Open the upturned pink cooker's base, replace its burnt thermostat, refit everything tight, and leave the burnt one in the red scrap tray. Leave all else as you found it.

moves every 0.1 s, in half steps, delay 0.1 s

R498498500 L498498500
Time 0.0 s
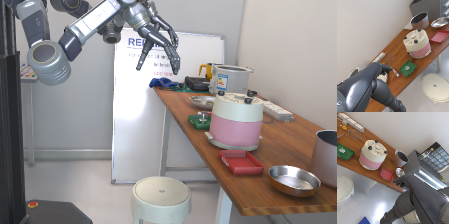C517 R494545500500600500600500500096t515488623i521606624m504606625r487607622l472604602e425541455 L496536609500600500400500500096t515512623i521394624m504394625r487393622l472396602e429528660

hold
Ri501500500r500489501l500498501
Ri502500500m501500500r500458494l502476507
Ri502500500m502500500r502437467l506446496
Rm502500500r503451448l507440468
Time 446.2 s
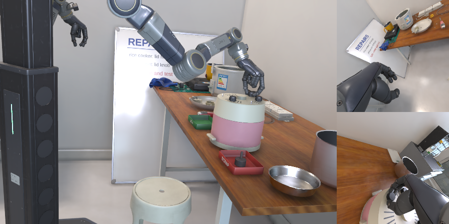C517 R591570562500600500577500436018t515531624i524564625m506564625r490542556l478542551e522542521 L393544643500600500440500420023t515472624i524434626m507434625r490460566l478461560e354561596

R498498498498564500500
R498498498500534500500
hold
hold
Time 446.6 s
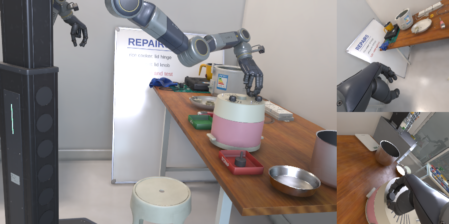C517 R591570562500600500537500407018t515531624i524564625m506564625r490542556l478542551e524532534 L393544643500600500440500420023t515472624i524434626m507434625r490460566l478461560e354561596

hold
R496498499500496500500t501511497i499493498m500495498
R496498499500490500500t500503499i500498499m500499499
R498496498500474500500t500499500i500501500m500501500e500516476
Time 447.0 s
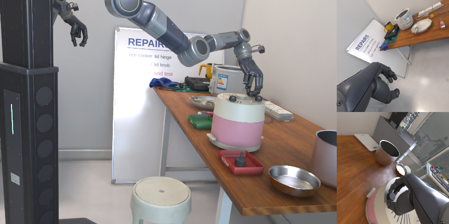C517 R591570562500600500538500408018t515531624i524564625m506564625r490542556l478542551e524532534 L393544642500600500440500420023t515472624i524434626m507434625r490460566l478461560e354561596

R498494498500456500500t499498500i500502500m500502500
R498492498500428500500t499497500i500503500m500503500
R497492496500404500500t500497500i500503500m500503500
R497496496500394500500t500497500e478548408
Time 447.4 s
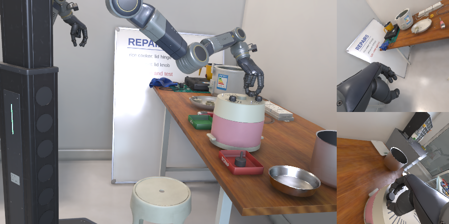C517 R591569562500600500567500426024t515528624i524567625m506567625r490542556l478542551e523539525 L393544643500600500440500420023t515472624i524434626m507434625r490460566l478461560e354561596

R497498496500392500500t500497500i500502500m500502500r500500503l500498504
R498498498500390502500r500499504l500499503
R498498498500390502500r500500505l501498506e481514432
R499498496502390500500m501501500r500499504
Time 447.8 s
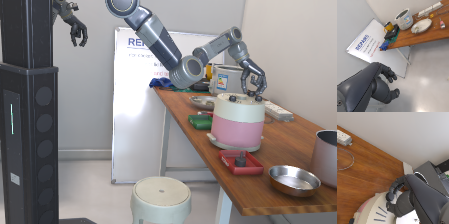C517 R591569562500600499600500497030t515525624i524570625m506569625r490542559l478540554e518548506 L393544642500600500440500420023t515472624i524434626m507434625r490460566l478461560e354561596

R499500496502392500500r500500503l500500503
R500498498502394500500r500500502l500500502
R502498498502394500500r500500502l500500502
R502498498502394502500
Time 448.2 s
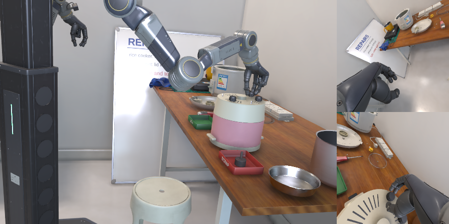C517 R591569562500600499570501571031t515524624i524570625m507570625r490542563l478539558e518546497 L393544642500600500440500420023t515472624i524434626m507434625r490460566l478461560e354561596

R502500498500394502500r500499501
R500500500502408500500r500499501
R498502500502430500500r500499501
R498500498502460500500
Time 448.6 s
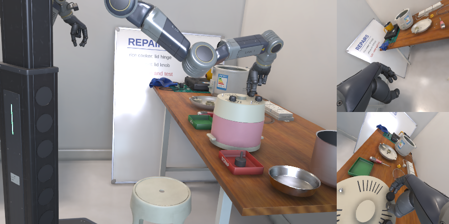C517 R591570561500600500503500600031t515524624i524570625m507570625r490541565l478539559e528534501 L393544642500600500440500420023t515472624i524434626m507434625r490460566l478461560e354561596

R498498498r500500501
hold
hold
hold
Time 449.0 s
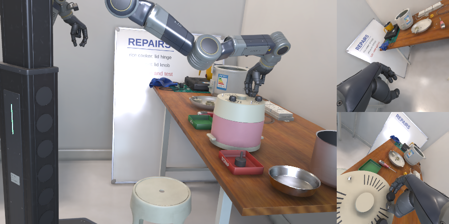C517 R591570562500600501485499599031t515524624i524570625m507570625r490540566l478539559e531529504 L393544642500600500440500420023t515472624i524434626m507434625r490460566l478461560e354561596

hold
hold
R498500500
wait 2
R498498498
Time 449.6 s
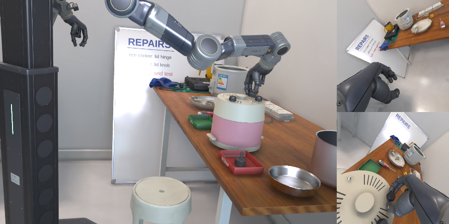C517 R591570562500600500485500599031t515524624i524570625m507570625r490540566l478539559e531530504 L393544642500600500440500420023t515472624i524434626m507434625r490460566l478461560e354561596

hold
Rt500503500i500496500m500496500
hold
Ri500496500m500496500
Rt500502500i500496500m500496500
Rt500502500i500496500m500496500
Rt500502501i499500500m500501500
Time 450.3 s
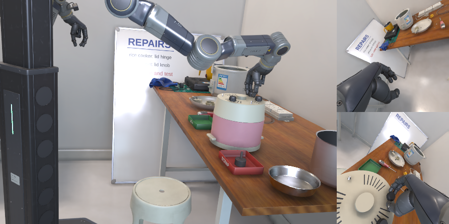C517 R591570562500600500485500599024t515527624i524566625m507566625r490540566l478539559e531530504 L393544642500600500440500420023t515472624i524434626m507434625r490460566l478461560e354561596

Rt500503501
Rt500504499i499496499m499497499r500500499
Rt501510497i499491498m499492498r500500497l501500498
Rt501515495i499488497m499490497
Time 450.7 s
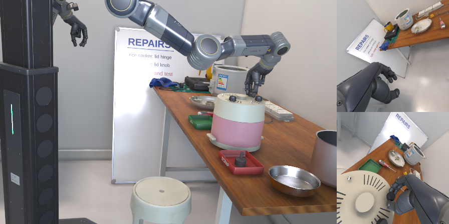C517 R591570562500600500485500599022t515529625i523566626m506566625r490540566l478539559e531530504 L393544642500600500440500420023t515472624i524434626m507434625r490460566l478461560e354561596

R498498498498510500500t501515495r500500497l501500497
R497498496498532498500t501517495i499489497m500491497r500500497e484524472
R497498496500558498500t502517495r500500497l500500498
R497498496500584500500r500500497l500500498
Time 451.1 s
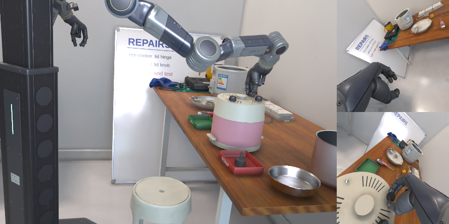C517 R591571562500600499496501600019t515530624i524563625m506563625r490540562l479539556e529532502 L393544643500600500440500420023t515472624i524434626m507434625r490460566l478461560e354561596

R495500497500600500500r500500497l500501498
R496500499500604500500
R496498499500604500500r500501498l500501498
R496498499500606500500
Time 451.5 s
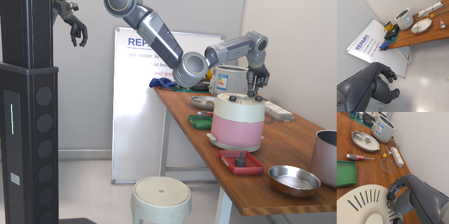C517 R591570562500600500560500580019t514530624i525563625m506564625r491540559l479540554e519544496 L393544642500600500440500420023t515472624i524434626m507434625r490460566l478461560e354561596

R496500499500606498500e493514533
R496500501498608498500r499501498l500501498
R498498500498610500500
R498498500500610500500
